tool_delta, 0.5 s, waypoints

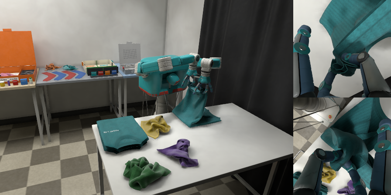R 367 557 1624, -1 100 0, 37 1 -93, 2, tips 0 -9 120, 84 0 118, 0 7 119, -75 0 122. L 426 559 1463, 0 100 0, -36 0 93, 1, tips 0 8 120, 76 0 122, 0 -7 119, -76 0 122. Base. Camera 1615, 1 39 92, 100 -3 0

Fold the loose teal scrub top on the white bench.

R549502539499503500498t500517488i500500500m500476482r499500500 L451496538499498500499t500482487i500500500m500524481r500500500 B500500500
